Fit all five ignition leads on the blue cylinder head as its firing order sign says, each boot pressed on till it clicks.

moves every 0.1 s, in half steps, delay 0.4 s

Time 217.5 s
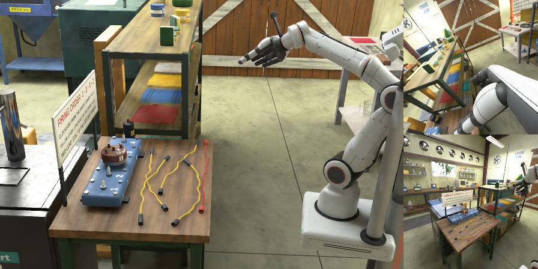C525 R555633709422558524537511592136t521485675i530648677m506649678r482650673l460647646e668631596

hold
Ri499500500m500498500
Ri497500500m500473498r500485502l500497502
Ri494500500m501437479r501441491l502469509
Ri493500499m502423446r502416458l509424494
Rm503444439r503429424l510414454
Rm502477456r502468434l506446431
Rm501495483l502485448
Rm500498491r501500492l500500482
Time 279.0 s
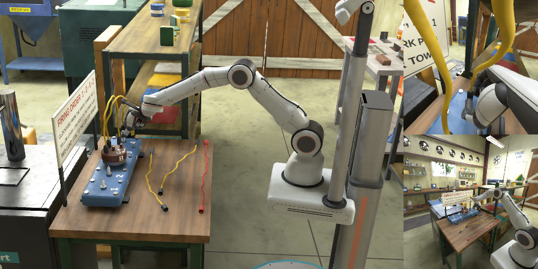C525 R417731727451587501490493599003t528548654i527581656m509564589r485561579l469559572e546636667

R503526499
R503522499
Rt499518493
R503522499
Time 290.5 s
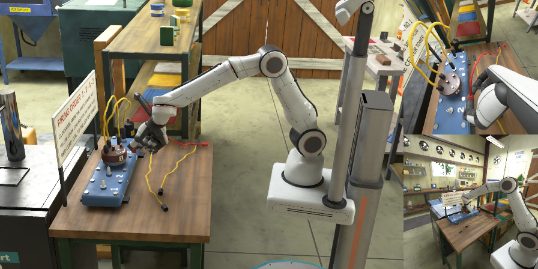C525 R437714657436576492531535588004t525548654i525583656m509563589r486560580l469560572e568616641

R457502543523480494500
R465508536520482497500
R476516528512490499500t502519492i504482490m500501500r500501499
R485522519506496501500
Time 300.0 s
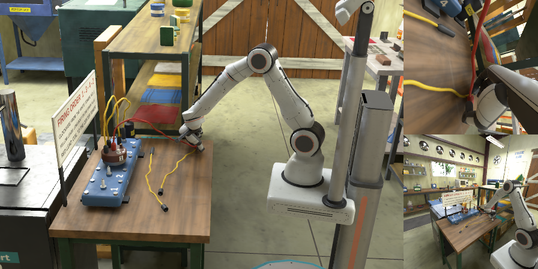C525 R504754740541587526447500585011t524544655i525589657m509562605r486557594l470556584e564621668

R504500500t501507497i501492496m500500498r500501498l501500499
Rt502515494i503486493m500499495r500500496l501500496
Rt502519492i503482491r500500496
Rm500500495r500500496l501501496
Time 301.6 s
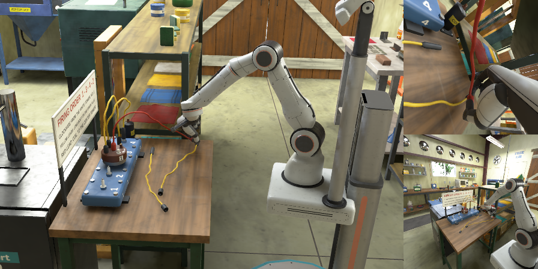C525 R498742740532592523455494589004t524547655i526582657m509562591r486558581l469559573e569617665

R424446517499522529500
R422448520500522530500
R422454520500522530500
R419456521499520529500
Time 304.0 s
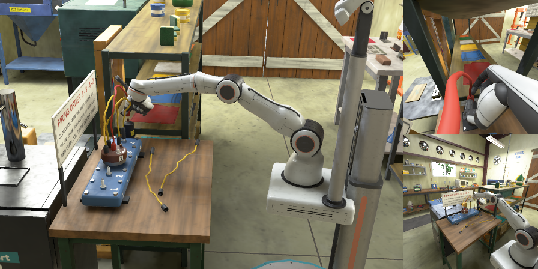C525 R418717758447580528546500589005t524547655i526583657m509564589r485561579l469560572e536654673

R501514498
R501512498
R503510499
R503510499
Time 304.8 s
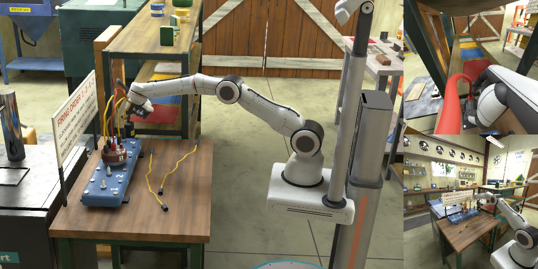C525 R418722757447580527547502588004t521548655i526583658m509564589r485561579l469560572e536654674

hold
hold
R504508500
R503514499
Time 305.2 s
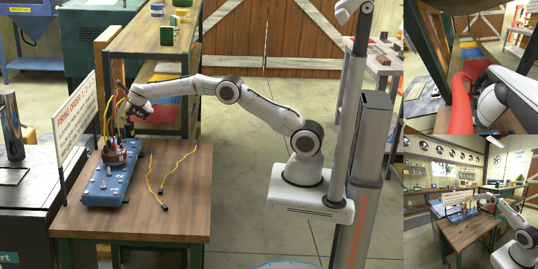C525 R418723757447580526547502588004t522548654i526583658m509564589r485561579l469560572e536655674

R503520499
R502524501
R503528499
R503528499
R503526499
Rt505519492
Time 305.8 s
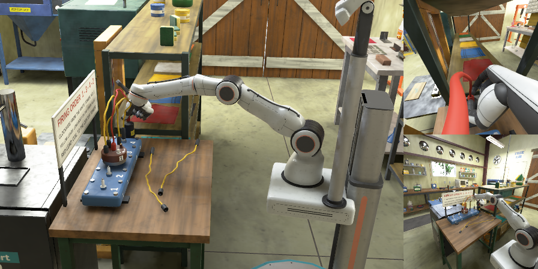C525 R418723757446580527547502588005t522548654i526583657m509564589r485561579l469560572e535655674

hold
hold
R503518499t502510496i502490495
R503512499t499500500i500499500
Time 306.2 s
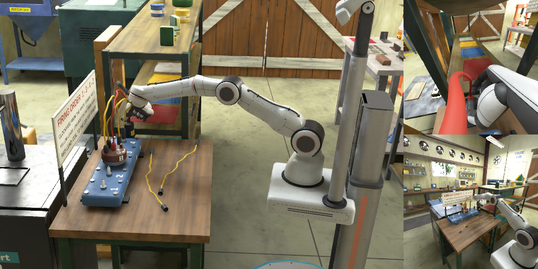C525 R418725758446580527547502588005t522547654i526583657m509564589r485561579l469560572e535656674

R501508498t499499500i499501500
R501502498t499498500i499502500
R501496498t500498500i500502500
R503490499t500497500i500503500
R503490499t501493501i499509500m500498506r500498505l501497503
R504492497t501495501m500499508l500498504
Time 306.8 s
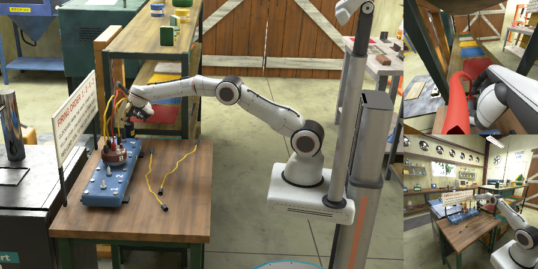C525 R418725758447581526547502588006t522546654i526583657m509564589r485561579l469560572e535656674

R514486491t502498501i499505500m500499508r500497510l501497508
R527476483m500500509l500499505
R543468469497502501500m500499508r500500505
R556472453494504499500r500500503l501500502
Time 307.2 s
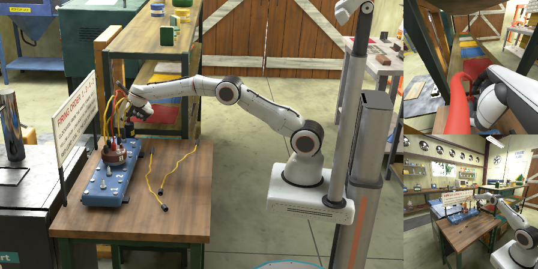C525 R418724757447581526547502588012t522542654i525588657m509564590r485560580l469559573e535656674

R564478438484510496500r500500503l501500502
R566484430472516492500m500500501l501500502
R564490425467516490500m500500501r500499502l500500502
R563496418468516488500l501500502
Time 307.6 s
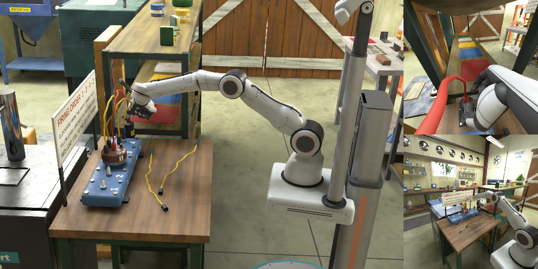C525 R423720754447580526547503588016t524540655i524593657m509562602r486558590l469556580e540646672

R560500414468516488500
R556502410468514488500l501499501
R553504408468512488500
R551508407471510487500
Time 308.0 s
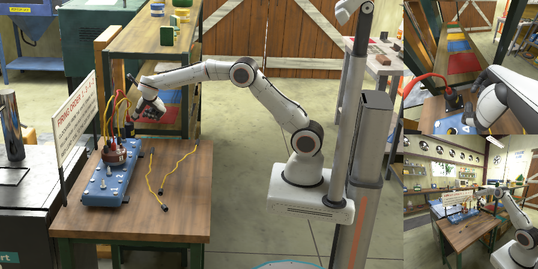C525 R437717738452586517556515582016t524540655i524593657m509562605r486557593l469556583e549633666

R547510405473510486500
R542512402472510485500
R537512402472510485500
R534514400474508484500
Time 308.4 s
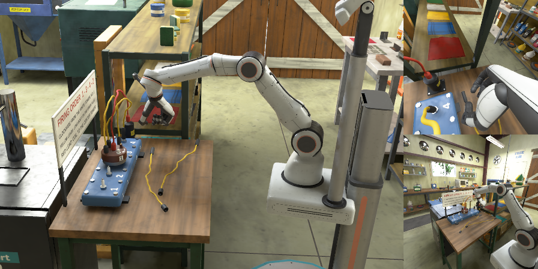C525 R450718718459591503566527570016t524540655i524593657m509562605r486557594l470555584e554627662

R532516399475508483500
R528518399475508483500
R524520398476506481500
R520520397474506480500
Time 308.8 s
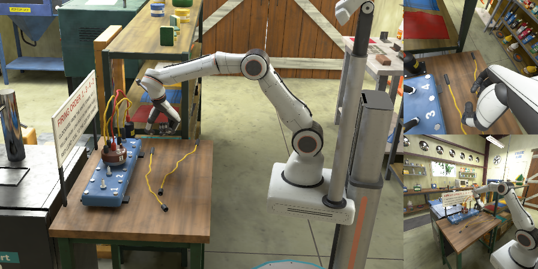C525 R460720697467594488574533558016t524540655i524593657m509562605r486557594l470555584e557624659

R517522398475508478500
R513522396476508476500
R510526395476508476500
R507528395477508475500
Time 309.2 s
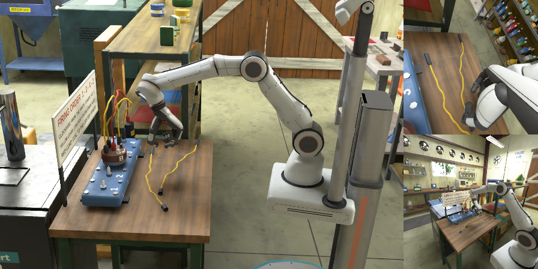C525 R466724674478594475581532548016t524540655i524593657m509562605r486557594l470555584e555625655

R504530401476508472500
R501532408476510472500
R500534414477512470500
R501534424479512471500
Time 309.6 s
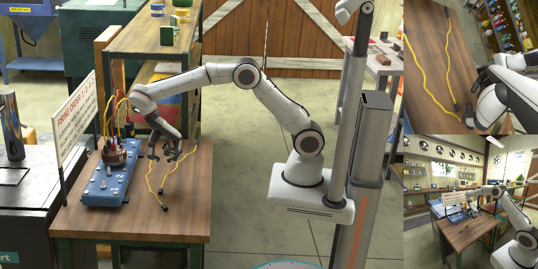C525 R470729651492592461589524538016t524540655i524593657m509562605r486557594l470555584e547632651

R502534440482508479500
R503530456488506489500
R502516474494504495500
R502504492
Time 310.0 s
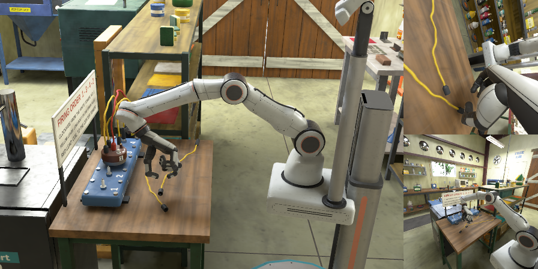C525 R471735630508585448596509528016t524540655i524593657m509562605r486557594l470555584e536647648

R502498501497500501500
hold
R502500501497502501500
R504508497491506500500
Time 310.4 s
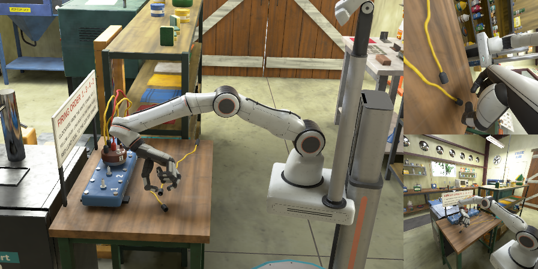C525 R472741619515579441597499523016t524540655i524593657m509562605r486557594l470555584e530657646

R506516492485512499500
R508524489479516498500
R509528487472520497500
R510530489471522496500
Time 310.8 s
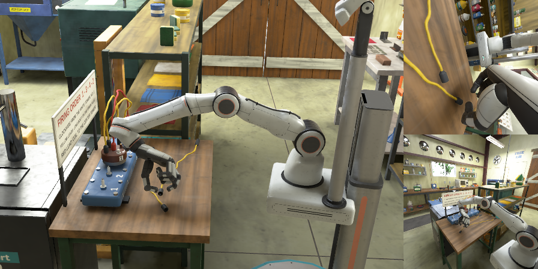C525 R472741619514579440597500523016t524540655i524593657m509562605r486557594l470555584e530657646

R510532489474520498500
R506532489482514500500
R504530488
R504524493
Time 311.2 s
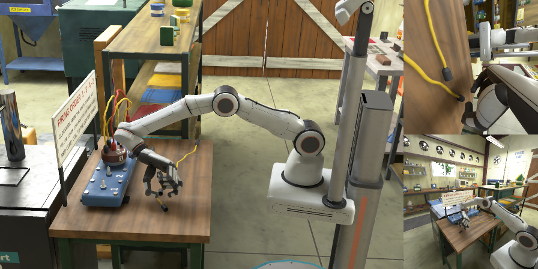C525 R472746615508568427599500511016t524540655i524593657m509562605r486557594l470555584e530658650

R503518495
R503508499
hold
hold
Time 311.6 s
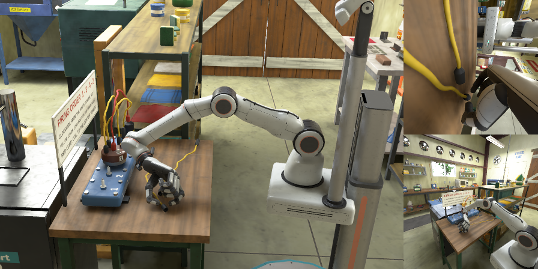C525 R473753612501558418600500501016t524540655i524593657m509562605r486557594l470555584e529661653

hold
Rt500503500i500497500
R503498499t500505500i500494500
R502498496
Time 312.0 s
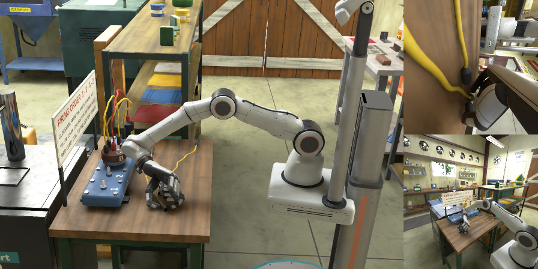C525 R473755611501558418600500501016t524540655i524593657m509562605r486557594l470555584e528662653

Ri501494500
R503498499t500497499i500499499
R503498499t500503498i501494497m500500498r500501498l500501499
Rt501508496i502491495m500499495r500500496l501500496
R501498498t501510497i502490496r500500496l501501496
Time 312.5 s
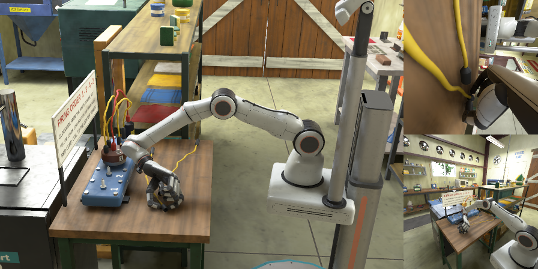C525 R473755611501558418600500501010t524544655i525589657m509562605r486557594l470555584e528662653

R503498499t501507498i501493497m500500495r500500496l501501496
Rt501507499i501493498m500500495r500500496l501501496
Rt501507498i501492497r500501496
R502498501t501508498i502491497m500500496r500501496l500501497
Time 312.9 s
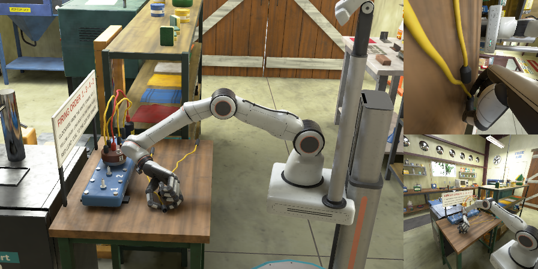C525 R473755611501558418600500501006t524545653i526585655m509561603r486557592l470556583e528662653

Rt501509497i502490496m500500496r500501496l500501497
Ri502489495m500500496r500501496l500501497
Rt501511496i502488494m500501496r500501496l500501497
R501490503501498503500t501513495i502486493r499501497
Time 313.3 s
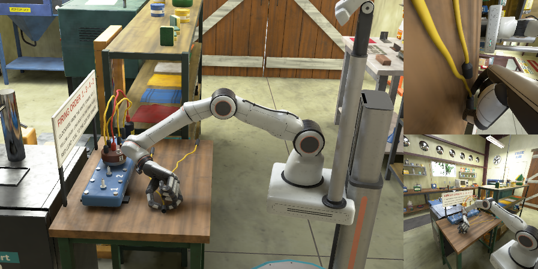C525 R473755610501558418600500501004t525547654i526584656m509561597r486557587l470557578e528662652

R496474507505496507500t501515494i502484492m500502498r499502498l500501498
R494464508510492516500t502516494i503483491m500502498
R494464508513488523500t502517493i504482490r500502499
R495468506517488527500i504481489r500502499
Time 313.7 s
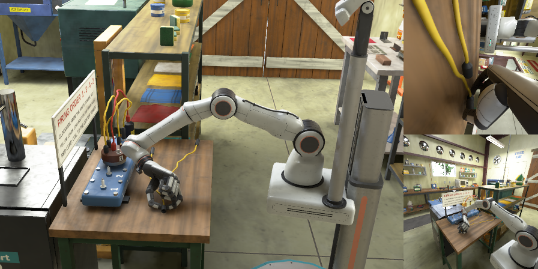C525 R473755610501558418600500501003t525548654i526583657m509561592r486558582l469558574e528662652

R494468508519488528500
R494468508519488528500t502517492
R494468508519488528500
R493468510519490528500
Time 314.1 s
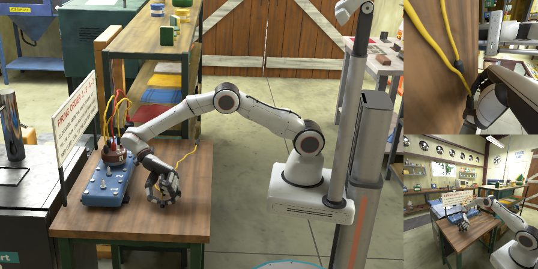C525 R472749612499563422599511507004t525549654i528583657m509564589r486560580l469559572e532654651

R490468511521490529500
R489468512521490529500
R488466514521492529500
R486464518521494529500
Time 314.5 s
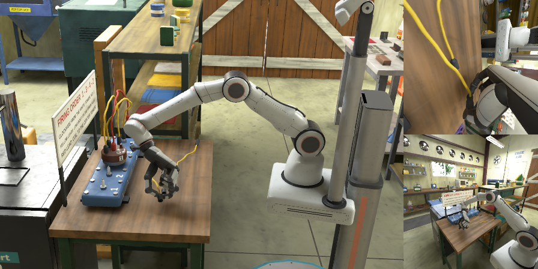C525 R469744614491572431593530519003t525549654i530583657m509564589r486561579l469559572e540641647

R485464519522496527500
R483464520524496528500
R481462524524496528500
R477460526525498526500t503517493
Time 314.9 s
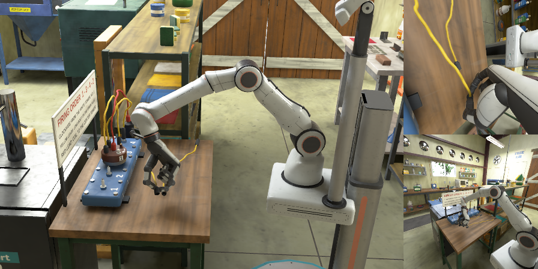C525 R466738617478578441583547531003t525549654i530583657m509564589r486561579l469559572e550629644

R473460531526500525500
R470460536528502524500
R465458541529502522500
R461458545532504517500
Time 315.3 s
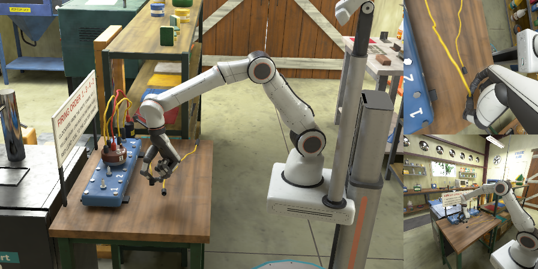C525 R461730622463580453570557543003t525549654i530583657m509564589r486561579l469559572e560621642

R455460551534508513500
R453464555535508511500
R453466556535508507500
R452468558538510502500
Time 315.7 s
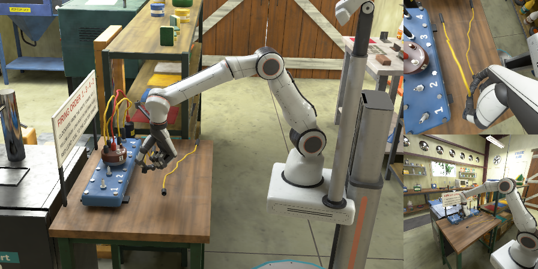C525 R453722630449580470560559555003t525549654i530583657m509564589r486561579l469559572e566618641

R452474558538510497500t504517493i500480488
R453482555535510493500
R457488552534508491500
R461494549536506487500
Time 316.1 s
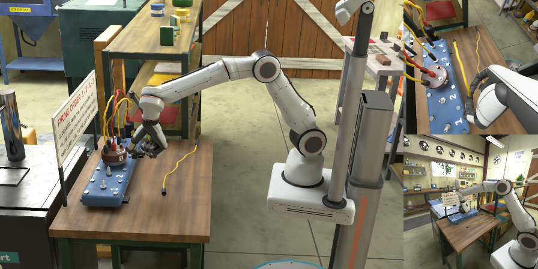C525 R442714643442581493558548566003t525549654i530583657m509564589r486561579l469559572e561621638

R463500546536506487500
R466508543532504487500
R469518542523502490500
R477526535514502494500
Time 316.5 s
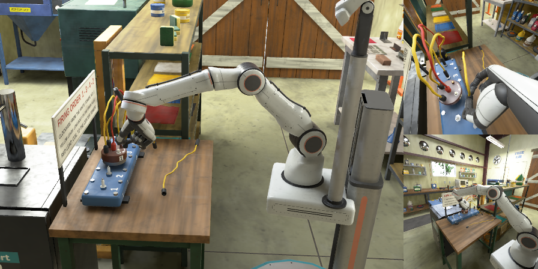C525 R431709657447583517564526572004t527548654i529583657m509564589r486561579l469559572e547633635

R488532523
R496524512
R502510505502500501500
hold
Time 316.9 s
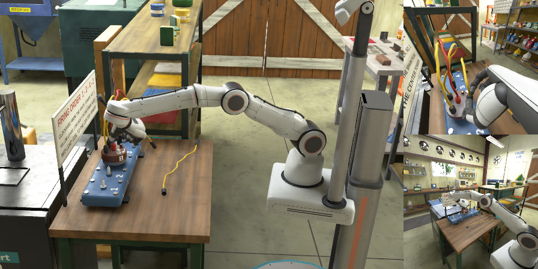C525 R423710667455582536567504574004t527548654i529583657m509564589r486561579l469559572e534651633

hold
hold
R504502500498494495500
R508506497498490490500
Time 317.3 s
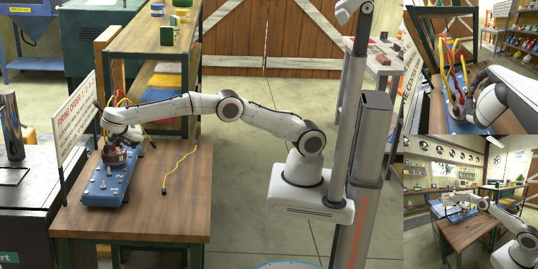C525 R421715670457581539567501574004t527548654i529583657m509564589r486561579l469559572e532656634

R507510499499492493500
R502512501
R501512503
R504510502
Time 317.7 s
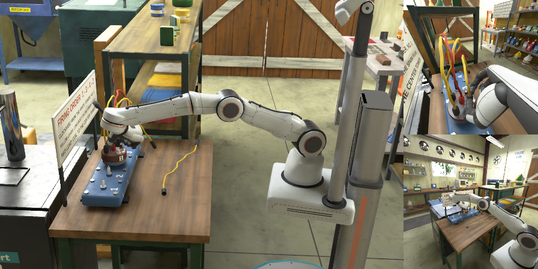C525 R421715670457582538566500575004t527548654i529583657m509564589r486561579l469559572e532656634

R504510502
R501510503
hold
hold
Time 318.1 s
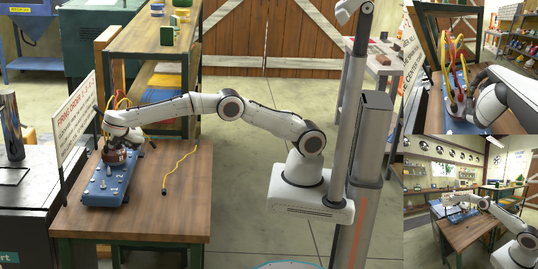C525 R422719669459584536563498577004t527548654i529583657m509564589r486561579l469559572e532655634

hold
R503508504
R503514504
R504520502t503517493
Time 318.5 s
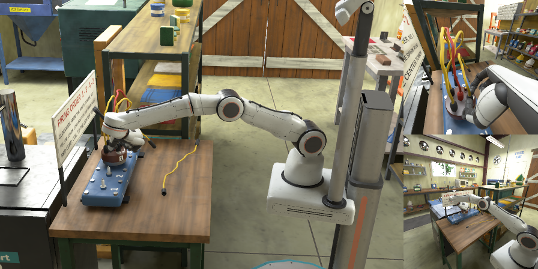C525 R422720669458584536563498577004t527548654i529583657m509564589r486561579l469559572e532656634

R503520504
R503524504499500497500
R503528504
Rt498518492i500482490
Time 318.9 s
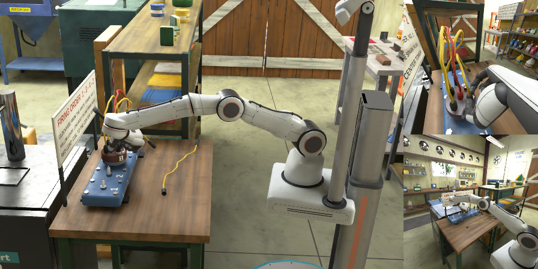C525 R422721669458584536563498578004t527548654i529583657m509564589r486561579l469559572e532656634

hold
hold
hold
hold
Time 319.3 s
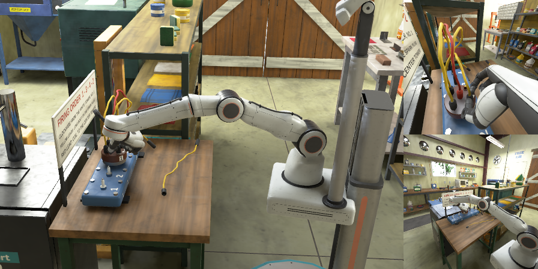C525 R422723669458584536563498578004t529548654i529582656m509564589r486561579l469559572e532656634

hold
hold
hold
hold
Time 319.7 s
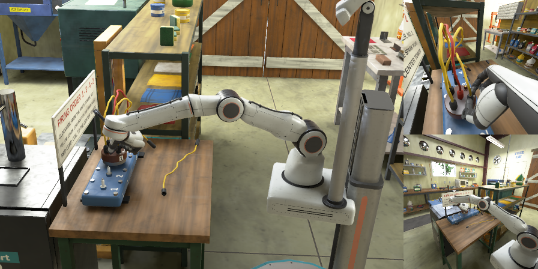C525 R422723669458583536563498578004t527548653i527583656m509564589r486561579l469559572e532656634

hold
hold
hold
hold
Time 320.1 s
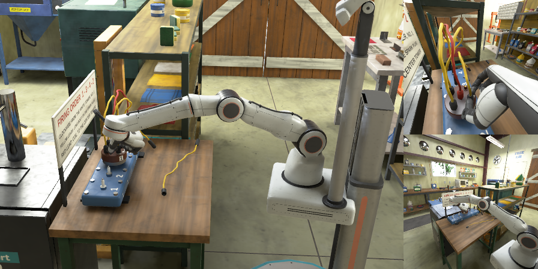C525 R422723669458583536563498578004t527548653i527583656m509564589r486561579l469559572e532656634

hold
hold
hold
hold
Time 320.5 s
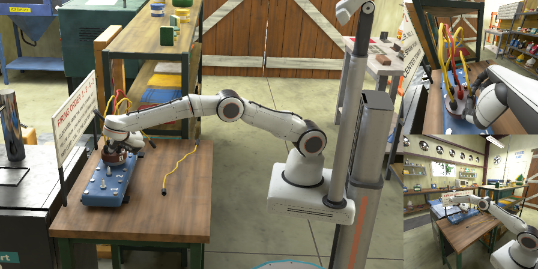C525 R422723669458583536563498578004t527548653i527583656m509564589r486561579l469559572e532656634

hold
hold
hold
hold
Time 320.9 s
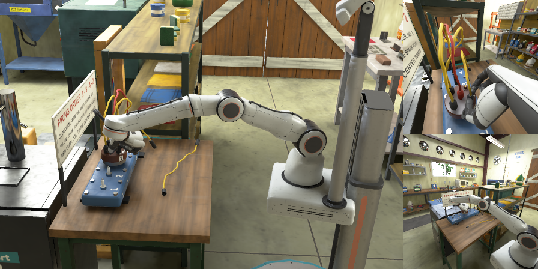C525 R422723669458583536563498578004t527548653i527583656m509564589r486561579l469559572e532656634

hold
hold
hold
hold
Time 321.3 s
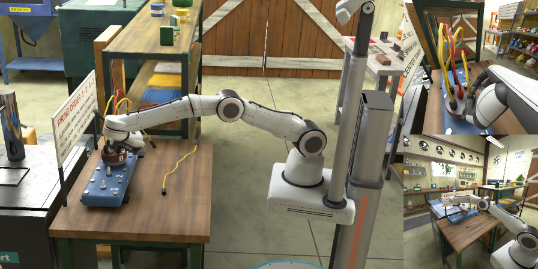C525 R422723669458583536563498578004t527548653i527583656m509564589r486561579l469559572e532656634

hold
hold
hold
R504516502t500512496i502488494
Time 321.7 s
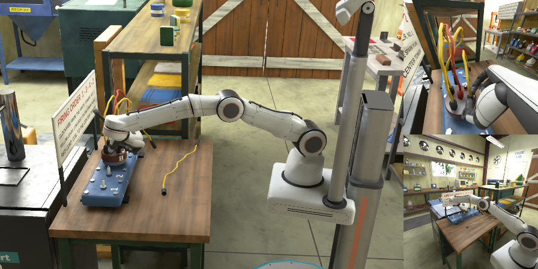C525 R422723669458583536563498578004t527548653i527583656m509564589r486561579l469559572e532656634

R504510502t500503499i500497499
R504506502t500499500i500501500
R504502502t500498500
R504498502t500497500i500502500
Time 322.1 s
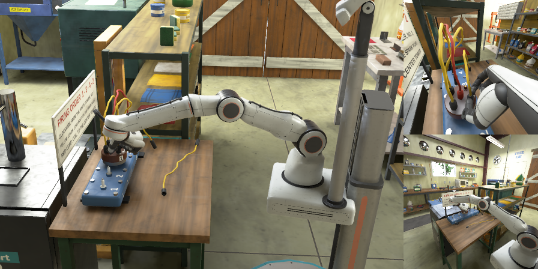C525 R422723669458583536563498578004t527548653i527583656m509564589r486561579l469559572e532656634

R504494502t500497500i500502500
Rt499493502i499509500m500499504r500499502l500499502
R502494501t498495501i498508500m500498509r500495505l501496504
Rt497497501i498505500m500497511r500497509l501497507
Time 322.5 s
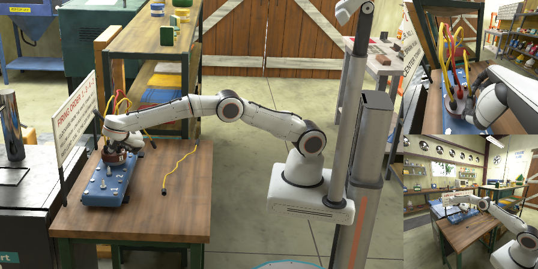C525 R422723669459584536563498578006t527546653i527584656m509564589r486561579l469559572e532656634

Rt498500500m500499510r500499505l501499505
Rm500500507r500500503l501500503
Rm500501505r500500503l500501504
R504496500l500501504
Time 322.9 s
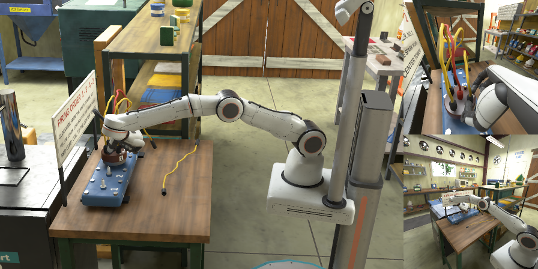C525 R422722669459584536563498578016t527540654i526592656m509563593r486559582l469558574e532656634

R513484498r500500503l500500504
R522472496501496498500r500500503
R532464499505488496500r500500503
R539466507506478492500r500500503l501499501
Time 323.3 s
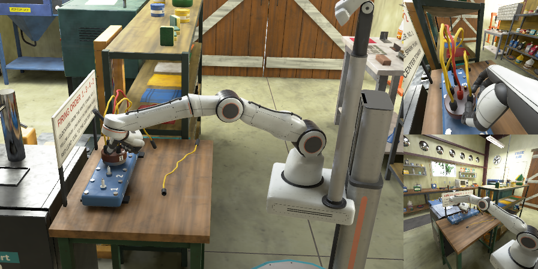C525 R422722669459584536563498578016t525540654i524593656m509561604r486557588l469556580e531656634

R544472516508472493500
R545478526508470493500
R549484537507468495500
R553490550505466496500
